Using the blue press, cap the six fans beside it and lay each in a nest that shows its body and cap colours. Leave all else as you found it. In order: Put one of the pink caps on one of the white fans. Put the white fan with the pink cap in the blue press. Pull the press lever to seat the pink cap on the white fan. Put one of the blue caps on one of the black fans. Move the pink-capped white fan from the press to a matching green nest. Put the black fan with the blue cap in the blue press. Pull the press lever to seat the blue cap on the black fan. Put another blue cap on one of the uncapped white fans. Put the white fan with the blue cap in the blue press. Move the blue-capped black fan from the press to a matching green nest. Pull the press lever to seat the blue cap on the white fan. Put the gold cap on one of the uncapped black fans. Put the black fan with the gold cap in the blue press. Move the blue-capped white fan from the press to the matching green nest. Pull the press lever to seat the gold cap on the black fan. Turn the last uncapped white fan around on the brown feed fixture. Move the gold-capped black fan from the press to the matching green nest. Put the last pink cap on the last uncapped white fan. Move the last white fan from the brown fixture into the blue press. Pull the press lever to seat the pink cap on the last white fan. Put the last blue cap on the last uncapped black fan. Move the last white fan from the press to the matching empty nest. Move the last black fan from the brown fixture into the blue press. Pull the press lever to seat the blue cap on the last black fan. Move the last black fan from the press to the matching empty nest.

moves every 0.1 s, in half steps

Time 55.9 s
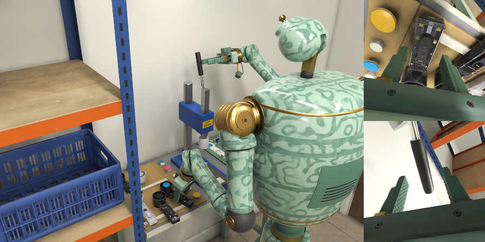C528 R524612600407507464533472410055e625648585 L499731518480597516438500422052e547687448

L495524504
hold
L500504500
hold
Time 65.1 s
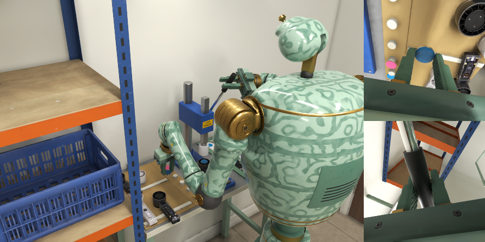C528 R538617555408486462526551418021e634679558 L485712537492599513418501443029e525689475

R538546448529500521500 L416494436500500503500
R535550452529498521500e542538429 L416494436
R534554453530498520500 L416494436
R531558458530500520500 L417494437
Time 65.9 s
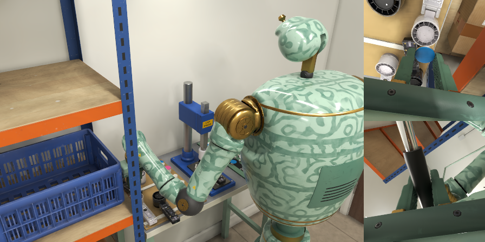C528 R552643536415476453501588453021e652690530 L453710513491599513418500443029e508683462

R518572476530498520500e522506449
R514572481529500521500
R512572484527500520500 L502500501
R508564489525500516500
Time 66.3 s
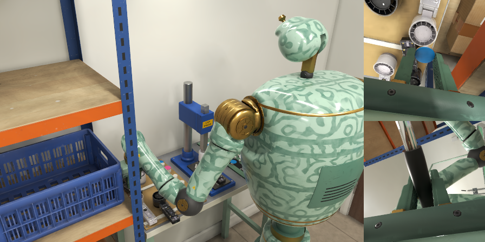C528 R555658532419473448486595473021e656691521 L453710513491599513418500443029e508683461

R506552492521500513500
R504538495514500508500
R502526497509500504500
R501518498506500502500
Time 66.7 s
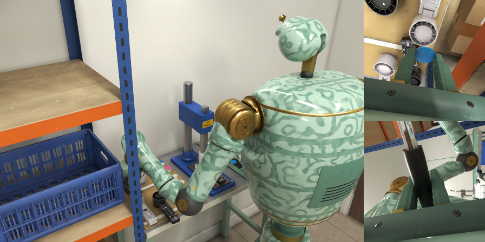C528 R555664531421473445480596482021e656691519 L453710513491599513418500443029e508683461

hold
hold
R500498500496500495500 L503516500499500502500
R500484500491500491500 L504536501498500503500
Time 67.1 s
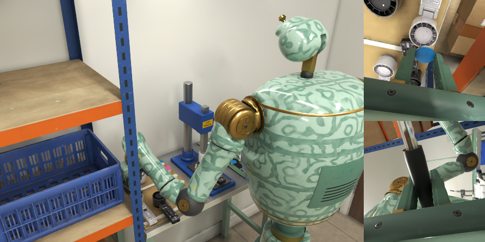C528 R555663531420474446481596481021e656691519 L454713513491599512418499443029e509683461

R498462503482500487500 L507552500496500505500
R494440508474498481500 L507556500496500505500
R491428513468498479500 L506546502
R488426516468500479500e485498534 L502530501
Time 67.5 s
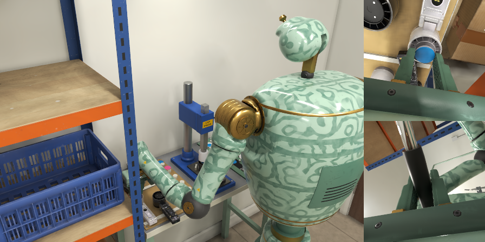C528 R554651533417475450494593464021e656691523 L455723513488599510418496443029e513685460

R485428521468500479500e479498539 L500516500
R481428526467500478500e473494550
R479432529467500478500e467492558
R475434534468500479500e464488563 L499500502500500500510
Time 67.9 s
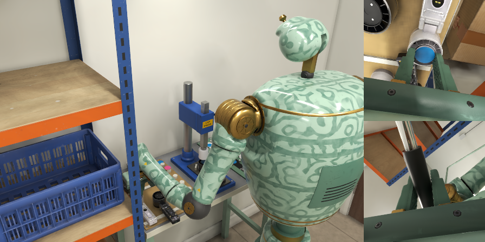C528 R551638538414478455506584447021e651690534 L455724513488599510418496443029e513685460

R473438537468500479500e459482566 L499502502500498500504
R470440540468500479500e456476567
R468444544467500478500e455472569 L500500500500500500500
R466448547467500478500e455468569
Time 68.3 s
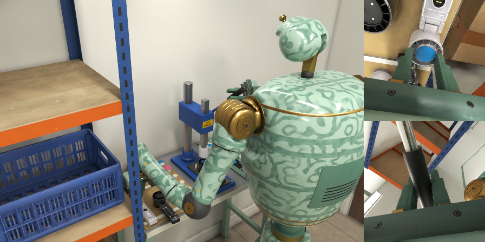C528 R544624547410483459520566428021e642685548 L455724513488599510418496442033e513685460

R463452550468500479500e457462565 L498500499
R461456553468500479500e458458561 L498498499500500500508
R460460555467500478500e461456556 L498484499
R459466556467502478500e464454553 L504470495502500501513
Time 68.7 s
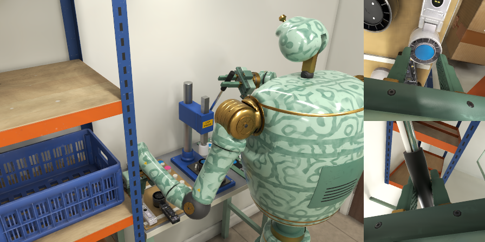C528 R536615558408488462529545416021e634677561 L455722513488599511418496442052e513685460

R459470559468502476500e466452550 L521466475506498502500e524506481
R458476561468500476500 L543476452509496501500e553510455
R458480561468500479500 L558492434512494501500e576506434
R458484561468502479500 L562506429512494501500e588500428
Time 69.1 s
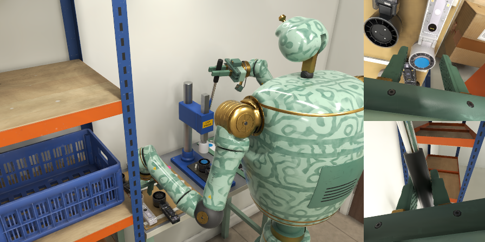C528 R529611569407494464534523409021e627666571 L463718504486598516420498440052e523686451

R457490563468502479500 L551508441509496501500e577496442
R456494564468502479500 L533506462506498502500
R456500564469502478500 L516504482
R457504563471502479500
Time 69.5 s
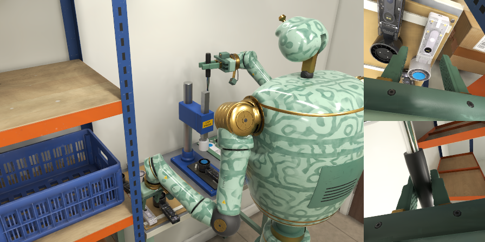C528 R518610584407502464536493407021e621655578 L471719495484596521421500438052e535685443

R459508556474502481500
R465508548477502483500
R474508536482502487500
R482504524487502491534
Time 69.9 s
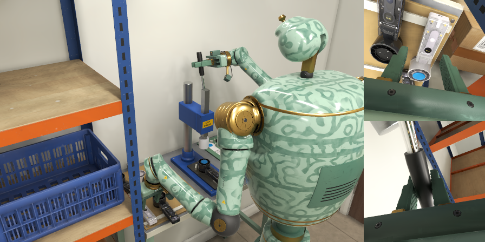C528 R511613594407507464533474409021e616646581 L470719495484597521421500438052e535685442

R492500511 L501498498
hold
hold
R502496501
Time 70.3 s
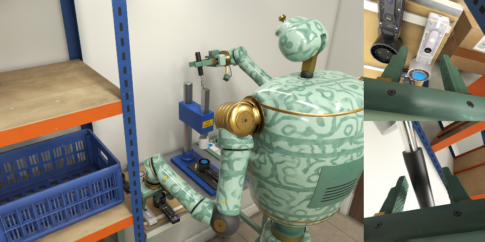C528 R511613594407508464533473410055e615645581 L471719495484597521421500438052e535685442

R515496506
R533498512
R561504518498502499500
R580514516498504493500
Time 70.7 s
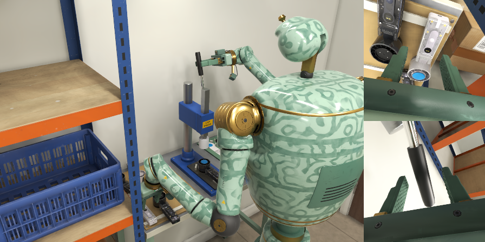C528 R520614597407508465531472409055e621647583 L471719495484597521421500438052e535685442

R574538497497510483500
R556562474498518476500e572542500
R545578459497520470500e569544494
R544584453496522468500e566536491
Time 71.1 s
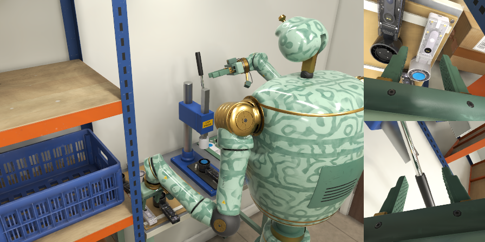C528 R532627592406525478513466407055e636656584 L471719495484597521421500438052e535685442

R544584453496522468500
R545584451495520469500
R544584453495520469500
R544584453498520469500e538520488
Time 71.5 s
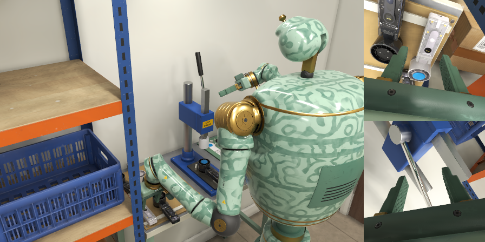C528 R541643584410542490493463408055e649661582 L471719495484597521421500438052e535685442

R543584455498522469500e528520486
R540584455496522468500e519516487
R532584456495522469500e507514488
R524584458495522469497e493516485
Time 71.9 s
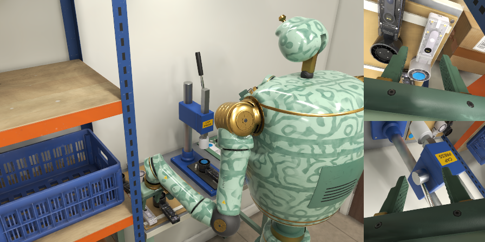C528 R550663573423563505467466412055e653665578 L471719495484597521421500438052e535685442

R515584459496522468500e477516483
R508582459496522468500e467518481
R500582460495522469500e457520478
R493582462495522469500e447520474
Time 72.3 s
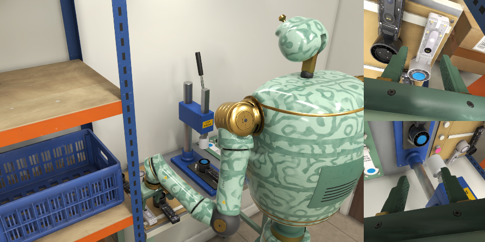C528 R551678565438577513448472419052e647669574 L471719495484597521421500438052e535685442

R486584462496522468500e439520468
R477584463496522468500
R469582465495522469500
R463582466495522469500
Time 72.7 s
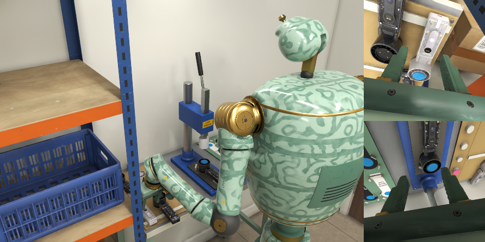C528 R545698557463591519429486431052e633673566 L471719495484597521421500438052e535685442

R460580466497522470500
R462574467497520473500
R472556474498514479500
R483536483498510486500
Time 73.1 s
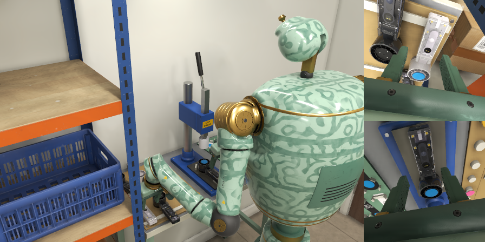C528 R538712551483596522419499441052e618673556 L470719495484597521421500438052e535685442

R491518491
hold
hold
hold
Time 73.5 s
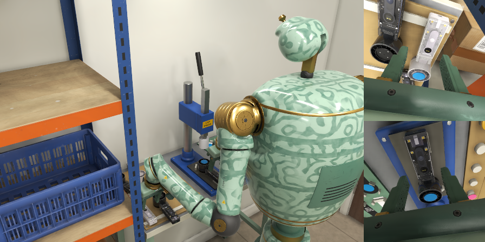C528 R537714550485597521418500442052e616673554 L471719495484597521421500438052e535685442

R500504503 L496512502498502503500
R500512503 L492526504496504505500
R499526504500502500500 L488538506495506506500
R498536506 L488542506495506506500
